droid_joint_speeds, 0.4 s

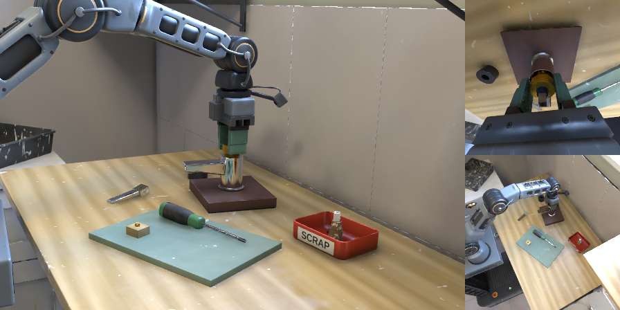R joints -9 44 65 0 71 8, 627 90 966, 0 0 -100, 2 -100 0, 39. Torso joints 468. Camera 154 -977 1244, 39 89 -25, 92 -40 2

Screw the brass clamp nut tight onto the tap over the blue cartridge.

[0.00, 0.00, 0.01, 0.00, -0.01, 2.09, 0.68, 0.000]
